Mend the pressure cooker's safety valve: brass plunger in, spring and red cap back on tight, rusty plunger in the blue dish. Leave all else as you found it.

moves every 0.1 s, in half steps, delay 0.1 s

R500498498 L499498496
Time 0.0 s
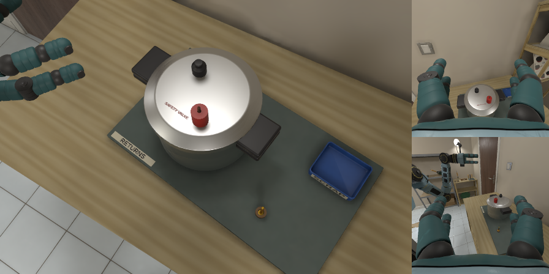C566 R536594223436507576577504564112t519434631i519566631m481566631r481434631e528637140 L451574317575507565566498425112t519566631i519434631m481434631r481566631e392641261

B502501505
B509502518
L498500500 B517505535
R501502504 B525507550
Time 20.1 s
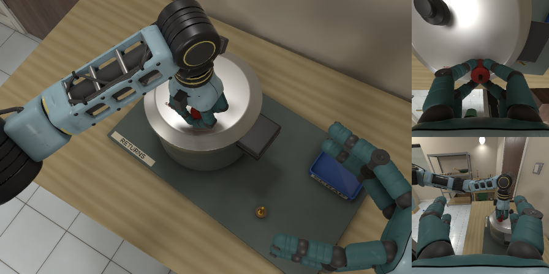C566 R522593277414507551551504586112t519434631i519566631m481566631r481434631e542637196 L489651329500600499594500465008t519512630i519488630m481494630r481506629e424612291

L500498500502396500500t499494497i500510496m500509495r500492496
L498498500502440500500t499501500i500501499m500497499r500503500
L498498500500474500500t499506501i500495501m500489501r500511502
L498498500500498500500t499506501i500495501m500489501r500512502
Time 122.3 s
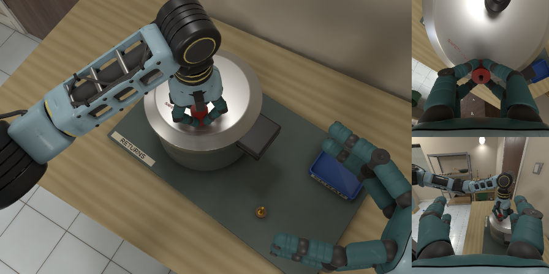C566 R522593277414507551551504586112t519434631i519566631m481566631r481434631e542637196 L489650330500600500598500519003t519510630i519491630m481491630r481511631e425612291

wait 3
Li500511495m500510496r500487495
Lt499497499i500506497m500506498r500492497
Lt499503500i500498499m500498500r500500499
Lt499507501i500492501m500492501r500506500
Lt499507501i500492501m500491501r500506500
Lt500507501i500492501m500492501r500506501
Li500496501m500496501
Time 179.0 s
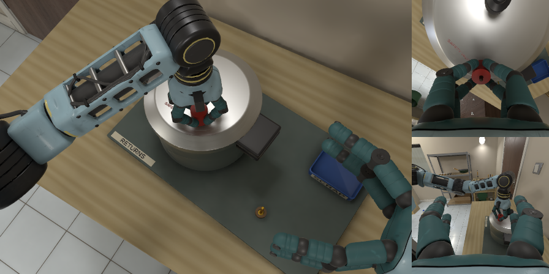C566 R522593277414507551551504586112t519434631i519566631m481566631r481434631e542637195 L489650330500600500598500519011t519514631i519487630m481487631r481514631e424612291

Lt499506500i500494501r500506501
Li500498500m500498500r500503500
Lt500500499r500501500
Lt500499500r500499500
hold
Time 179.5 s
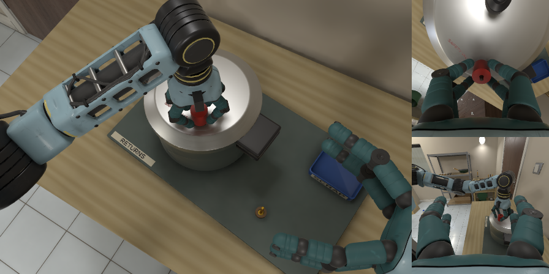C566 R522593277414507551551504586112t519434631i519566631m481566631r481434631e542637196 L489650330500600500598500519020t518519631i519482631m481481631r481518631e424612291

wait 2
Lt500495500i500505500m500505500r500494500
hold
Lt500495500i500505500m500505500r500494500
Lt500501500i500505500m500505500r500499500
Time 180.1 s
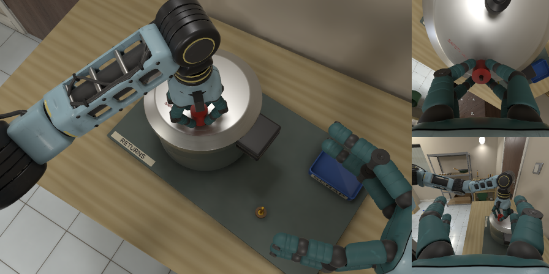C566 R522594277414507551551504586112t519434631i519566631m481566631r481434631e542637196 L489650330500600500598500519012t518515631i519486631m481486631r481514632e425612291

Li500505500m500505500
Li500502500m500505500
Li500499500m500506500
Lm500506500
Lt500498499i500502499m500503499r500496499
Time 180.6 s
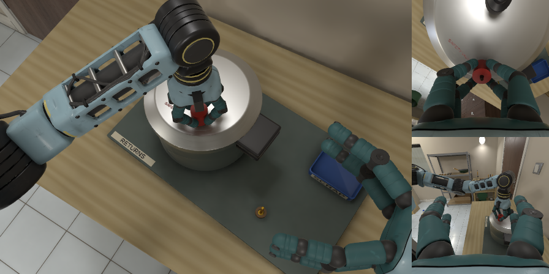C566 R522593277414507551551504586112t519434631i519566631m481566631r481434631e542637196 L489650329500600500598500519013t518517631i519488631m481491632r481515632e424612291

Lt500494498i500510497m500508496r500490496
Lt500490496i500516493m500515492r500483493
Lt500490496i500516493m500516492r500484493
L498498498t500493498i500511495m500512494r500488495
hold
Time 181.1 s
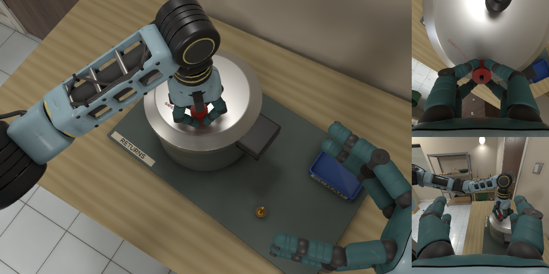C566 R522593277414507551551504586112t519434631i519566631m481566631r481434631e542637196 L489650329500600500598500519005t519513630i519492630m481493631r481512631e424612291

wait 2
Lt500495498
Lt500497499i500506497m500506497r500492497
Lt500502500i500497499m500497499r500500499
Lt500505501i500492501m500490500r500506500
Lt499505501i500491501m500490500r500506500
Lt499505501i500492501m500491501r500506501
Lt500502500i500496500m500496500r500503500
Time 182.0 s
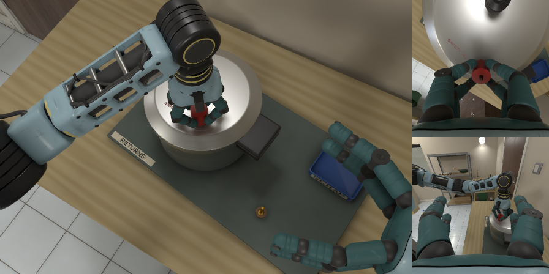C566 R522593277414507551551504586112t519434631i519566631m481566631r481434631e542637196 L489650329500600500598500519017t519517631i519484631m481484631r481516631e424612291

Li500499500m500499500r500501500
Lt500499500
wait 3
Lt500495500i500505500m500505500r500495500
hold
Lt500495500i500505500m500505500r500495500
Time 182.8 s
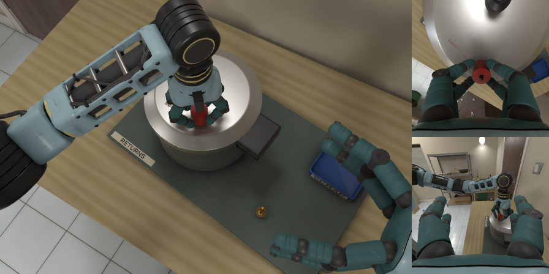C566 R522593277414507551551504586112t519434631i519566631m481566631r481434631e542637196 L489650329500600500598500519014t518515631i519485631m481485631r481515631e424612291

Lt500501500i500505500m500505500r500495500
Li500505500m500505500r500498500
Li500505500m500505500r500501500
Li500500499m500505500r500501500
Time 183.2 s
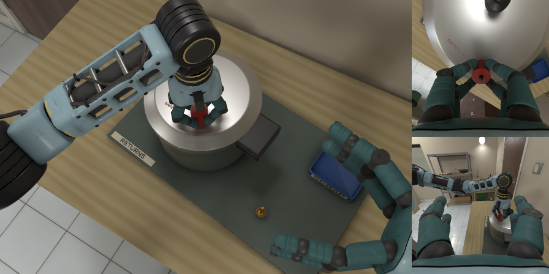C566 R522593277414507551551504586112t519434631i519566631m481566631r481434631e542637196 L489650329500600500598500519011t519516631i519489632m481489631r481514632e424612291

Lm500506500
Lt500499499i500502499m500504499r500498499
Lt500494498i500509497m500507496r500491497
Lt500491497i500514495m500512494r500486495
Lt500491497i500514495m500513494r500486495
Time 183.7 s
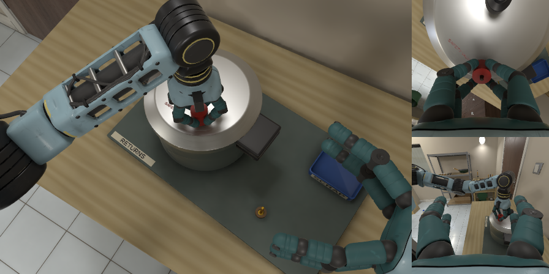C566 R522593277414507551551504586112t519434631i519566631m481566631r481434631e542637196 L489650329500600500598500519007t519514631i519491630m481492631r481512631e424612291

Li500513495m500512494r500487495
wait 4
Lt500497498i500507496m500506496r500492496
Lt500502500i500498499m500497499r500500499
Lt499505501i500491500m500490500r500505500
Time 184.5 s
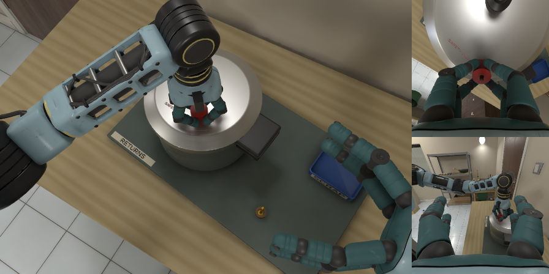C566 R522593277414507551551504586112t519434631i519566631m481566631r481434631e542637196 L489650329500600500598500519006t519513630i519491630m481491630r481512631e424612291

Lt499505502i500491501m500490501r500506501
Lt499505501i500491501m500491501r500506501
Lt500502500i500496500m500496500
Li500499500m500499500r500501500
